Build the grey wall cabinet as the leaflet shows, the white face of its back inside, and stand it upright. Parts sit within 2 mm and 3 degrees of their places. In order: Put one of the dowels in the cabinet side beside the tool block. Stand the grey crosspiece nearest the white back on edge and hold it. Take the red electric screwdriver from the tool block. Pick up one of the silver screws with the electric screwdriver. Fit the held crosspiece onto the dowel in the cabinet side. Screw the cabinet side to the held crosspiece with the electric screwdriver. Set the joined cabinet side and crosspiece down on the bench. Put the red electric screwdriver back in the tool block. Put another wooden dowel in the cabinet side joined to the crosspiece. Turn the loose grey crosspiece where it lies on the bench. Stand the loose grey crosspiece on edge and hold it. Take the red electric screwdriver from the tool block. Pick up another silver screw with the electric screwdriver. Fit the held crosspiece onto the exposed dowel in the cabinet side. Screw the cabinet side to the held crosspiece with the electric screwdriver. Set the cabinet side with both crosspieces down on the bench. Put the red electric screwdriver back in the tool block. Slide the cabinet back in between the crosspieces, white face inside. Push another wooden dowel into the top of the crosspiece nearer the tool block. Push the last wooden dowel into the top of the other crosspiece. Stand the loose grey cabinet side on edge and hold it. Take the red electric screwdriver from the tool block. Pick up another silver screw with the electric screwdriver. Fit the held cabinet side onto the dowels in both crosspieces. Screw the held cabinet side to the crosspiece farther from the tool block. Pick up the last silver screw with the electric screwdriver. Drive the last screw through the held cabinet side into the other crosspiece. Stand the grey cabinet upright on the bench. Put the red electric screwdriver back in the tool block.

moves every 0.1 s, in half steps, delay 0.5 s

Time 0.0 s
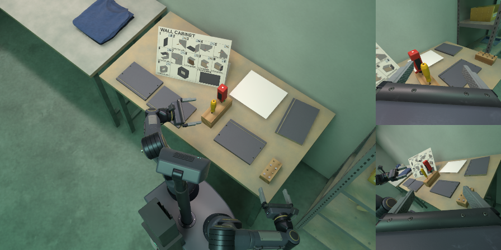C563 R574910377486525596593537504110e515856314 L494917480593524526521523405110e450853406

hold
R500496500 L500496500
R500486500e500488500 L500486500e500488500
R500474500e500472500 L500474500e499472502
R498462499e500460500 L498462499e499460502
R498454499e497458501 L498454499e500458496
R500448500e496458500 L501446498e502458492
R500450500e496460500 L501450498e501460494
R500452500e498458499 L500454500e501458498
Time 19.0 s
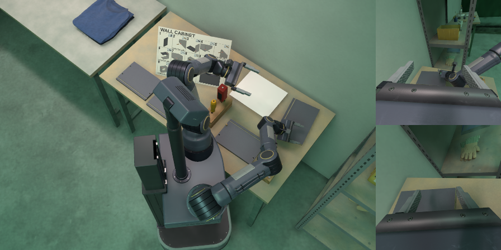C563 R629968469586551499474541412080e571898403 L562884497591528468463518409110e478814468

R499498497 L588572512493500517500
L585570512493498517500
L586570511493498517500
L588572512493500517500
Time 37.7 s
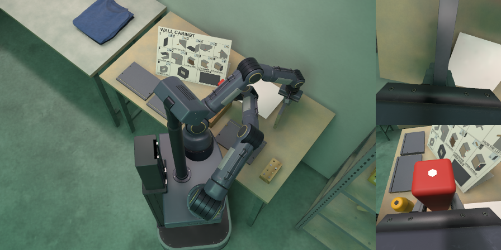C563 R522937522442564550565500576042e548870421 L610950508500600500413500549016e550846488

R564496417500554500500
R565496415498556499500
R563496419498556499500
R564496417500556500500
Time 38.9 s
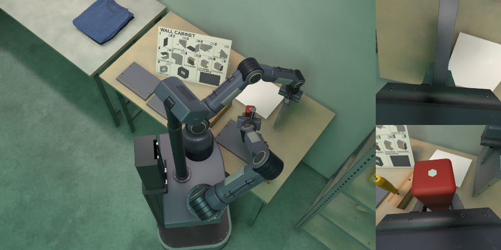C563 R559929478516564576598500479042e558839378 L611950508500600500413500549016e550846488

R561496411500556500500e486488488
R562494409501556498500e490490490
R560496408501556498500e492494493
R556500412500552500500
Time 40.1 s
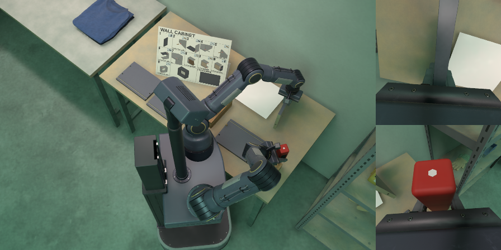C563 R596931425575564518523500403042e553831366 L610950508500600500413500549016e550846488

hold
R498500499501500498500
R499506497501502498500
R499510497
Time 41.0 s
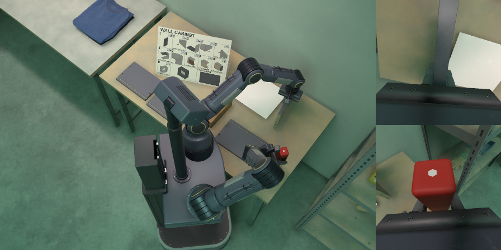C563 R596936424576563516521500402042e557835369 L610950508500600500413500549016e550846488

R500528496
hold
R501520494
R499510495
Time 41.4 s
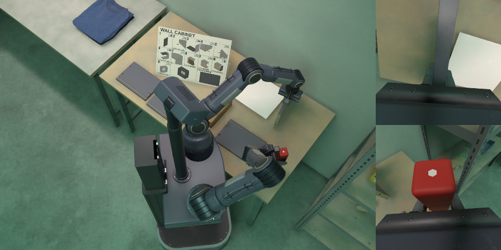C563 R597938425576563517521500402042e559837371 L610950508500600500413500549016e550846488

R499498495
R498486496
R498474499
R496464500
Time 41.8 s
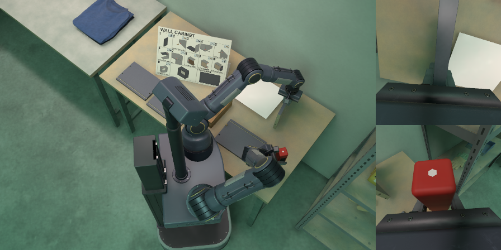C563 R596938425576562517522500402042e559837371 L610950508500600500413500549016e550846488

R497458498
R498452496
R499450497
R498454499
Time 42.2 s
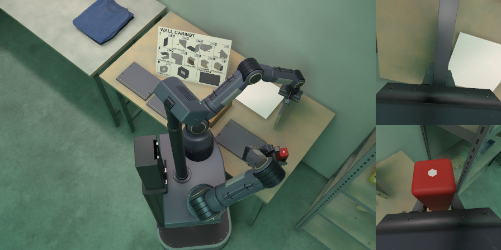C563 R597938424576563516521500402042e558836370 L611951508499600500413500549016e550846488

R498464499
R497476498
R497488498
hold
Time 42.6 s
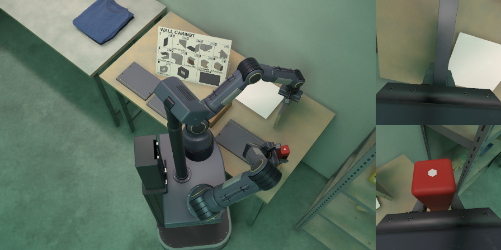C563 R597929424576563516521500402042e553831366 L610950508500600500413500549016e550846488

hold
hold
R504490493 L500494496500496496500
R512480486 L506492494499490490500
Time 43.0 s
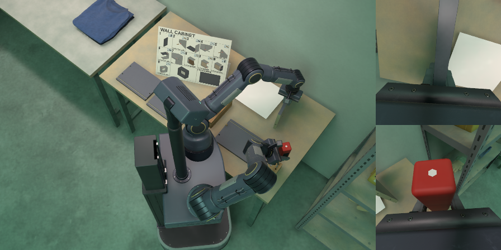C563 R597922424576563516521500402042e548827362 L610950508500600500413500549016e550846488

R525464473 L513490489497480485500
R537450464 L520488486494470478500
R549436455 L526486483493462473500
R556430451 L528484484492458470500
R559426451 L528484484492458470500
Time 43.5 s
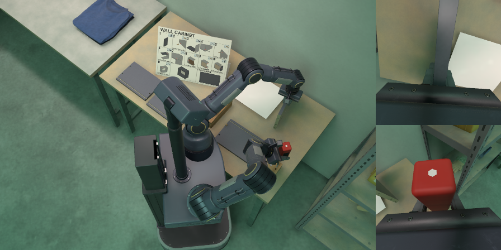C563 R597921424576563516521500402042e547827361 L611950508501600500412501548016e549845488

R558424448501500498500 L528484484490458469500
R553430452 L528484484489460468500
R550434457 L528482484487460467500
R537450468 L528482484484462468500
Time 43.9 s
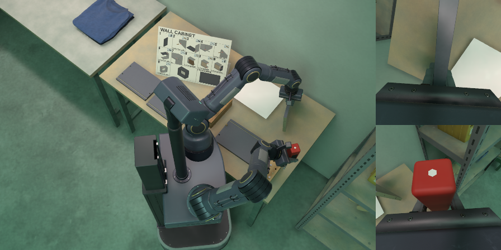C563 R605911417576563516521500402042e541823351 L615949505517599498405517528016e546842488

R518472481 L528482484483464469500
R508486491 L527484486480464470500
L528482484477466468500
L527482486475468467500
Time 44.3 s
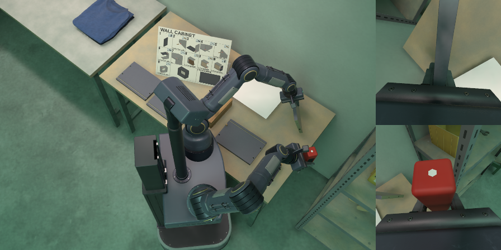C563 R618896406576563516521500402042e534820341 L622946502540592500408539496016e543839487

L527482486473468466500
L525482485472470465500
L525480485471474467500
L525478485469476466500
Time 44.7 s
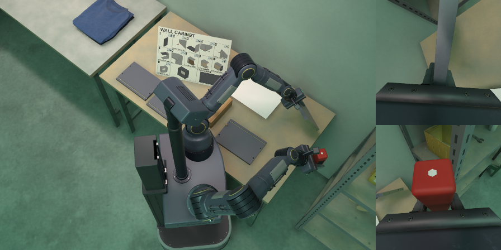C563 R624889402576563516521500402042e532820339 L629944499560580503425557465016e541838490

R497496498 L525478480469478466500e498566555
L524480482467480465500e501572549
L527478481464482466500
L525480485463484465500
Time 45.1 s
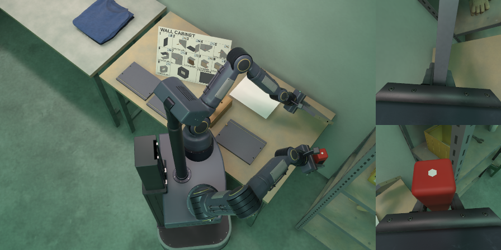C563 R624889402576563516521500402042e532820339 L635941496577564505452562438016e538845503

L523480484463486465500
L522480483463488465500
L522478483464488466500
L521480484462488466500
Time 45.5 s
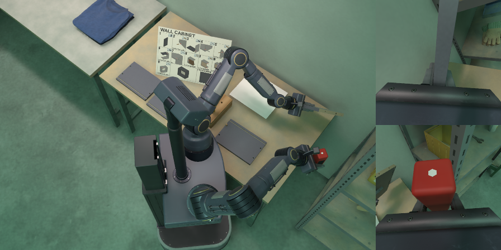C563 R624889402576563516521500402042e532820339 L641937493589544507480553417016e537859516

L518480485467492469500
L513486489475494476500
L507490492486496485500
L500492496493498492500
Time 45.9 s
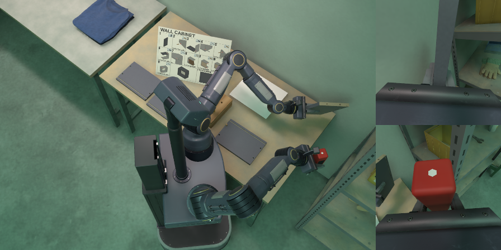C563 R624889402576563516521500402042e532820339 L647933490597522508501529404016e537878525

L499494497
hold
hold
hold
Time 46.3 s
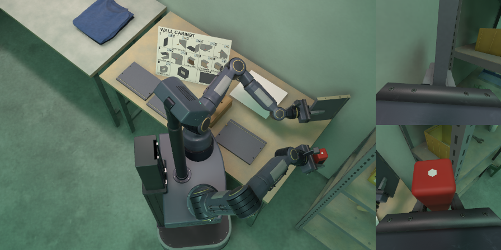C563 R624889402576563516521500402042e532820339 L651930487599502512512503401016e538896526

hold
B499498502
B495493509
B489486519
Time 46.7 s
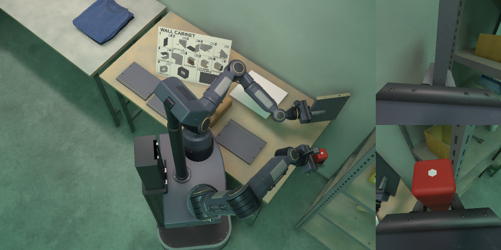C563 R624889402576563516521500402042e532820339 L652930487599500513513500401016e538899526

B482478529
B477470539
B473464547
B469459554
B466454561
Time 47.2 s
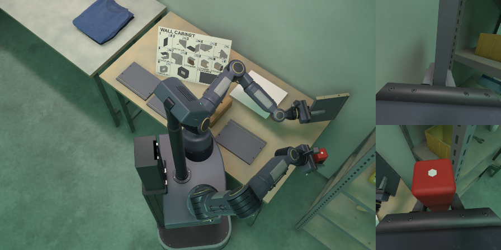C563 R624889402576563517522500402042e532820338 L650930488599500514514500401016e537899525

B464450566
B462447569
B460445572
B460445571
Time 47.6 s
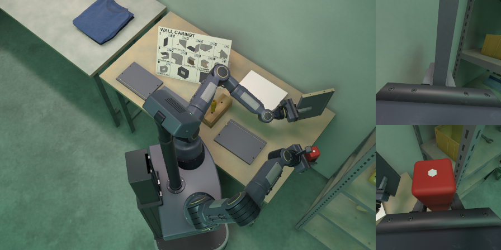C563 R615889405574563525533500405042e531820331 L632929492597500525525500403016e515899518

R498498499 B460445572
B461446571
B464450565
B466453561
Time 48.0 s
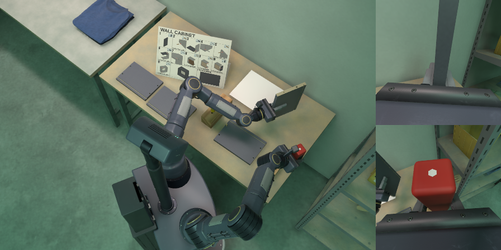C563 R600889408567563539551500414042e532820319 L599930498590500543543500410016e479899499

B469458555
B473464548
B478471539
B483478530
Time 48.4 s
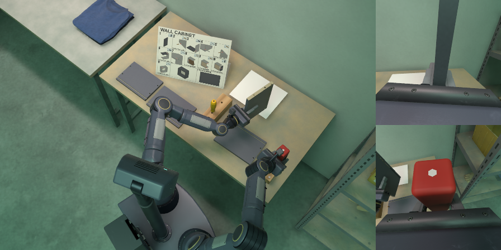C563 R583889407557563553568500427042e536820306 L563929494579500562562500421016e446899470

B488485521
B494493509
hold
hold
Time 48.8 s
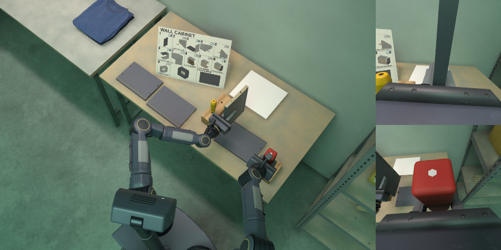C563 R570889404547563562579500439042e541820297 L536930487567500574574500433016e424899443

hold
hold
L499510490
L500528488503498499500
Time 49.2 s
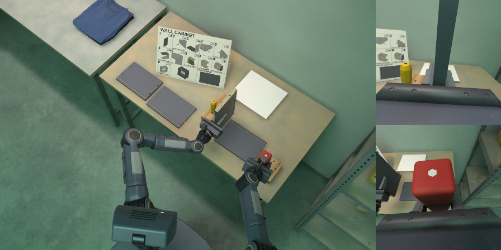C563 R565889403543563565583500444042e543820294 L526929483562500578578500438016e417899432

L501538491
L500534496
L499526497
L499514497
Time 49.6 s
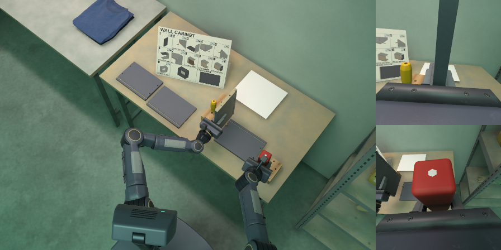C563 R565889403543563564583500444042e543820293 L526930483562500578578500438016e417899432

L499504497
L499498497
hold
hold
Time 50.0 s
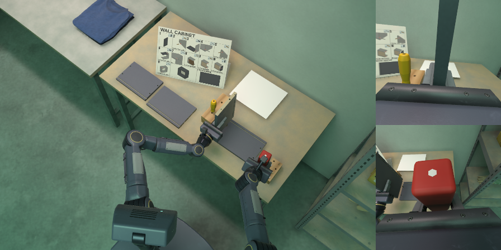C563 R565889403543563564583500444042e543820293 L526937482562499579579500438016e418905432

hold
hold
L498494499
hold
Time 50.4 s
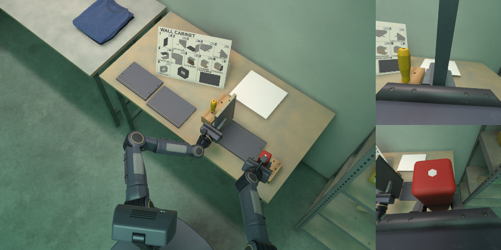C563 R565889403543563564583500444042e543820293 L526940482562499579579500438016e419907432

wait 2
L501500498
L501504498
L502508497
L499510497
L499512497
L498512499
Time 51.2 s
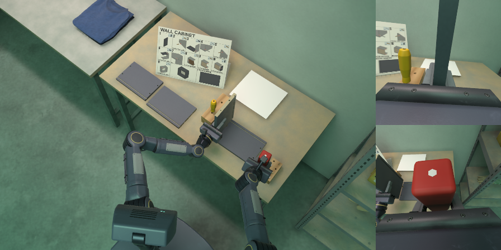C563 R565889403543563564583500444042e543820293 L526940482562499579579500438016e419907432

L499510497
L499510497
L501510498
L501508498
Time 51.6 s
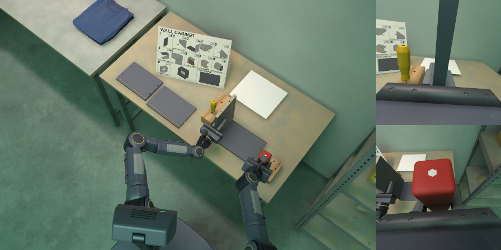C563 R565889403543563564583500444042e543820293 L526942482562499579579500438016e419909432

hold
hold
hold
L498506499497500501500
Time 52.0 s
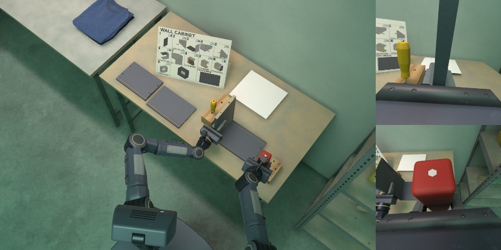C563 R565889403543563565583500444042e543820293 L526944482562498579579500438016e419911431

L498508499
L500514500497500501500
L500522500496500502500
L502530501495500504500
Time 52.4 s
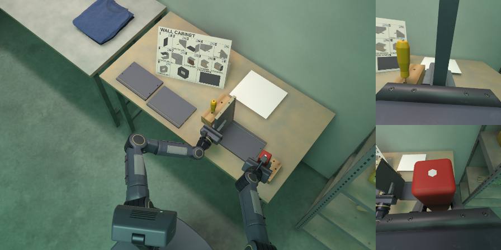C563 R565889403543563565583500444042e543820294 L526945482562499579579500438016e420911431

L501536503
L502540504493500505500
L502542504492500507500
L502542504492500507500
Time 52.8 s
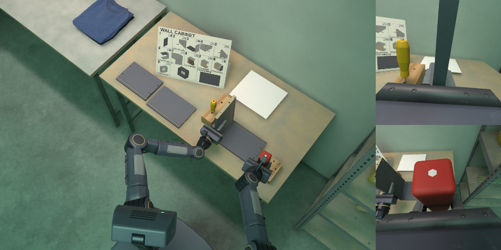C563 R565889403543563565583500444042e543820293 L526945482562499579579500438016e420911431

L502544504
L502542504
hold
hold
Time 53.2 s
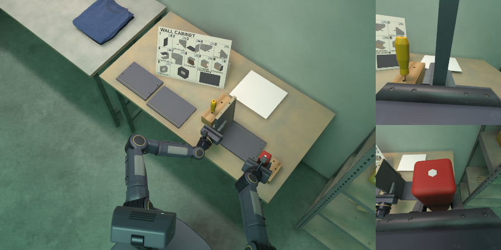C563 R565889402543563565583500444042e543820294 L526947482562500579579500438016e421912431

L502538504
L501532503494502503500
L499522502496502502500
L498512499500502500500
L498506499501502498500
L498502496
L498502496501502498500
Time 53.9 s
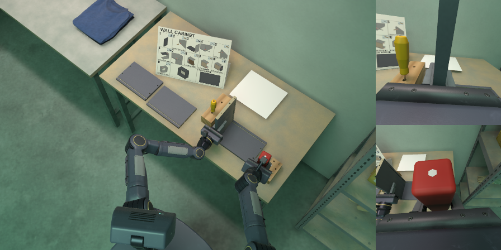C563 R565889402543563565583500444042e543820294 L527947482562501579579500438016e421913431

hold
hold
hold
hold
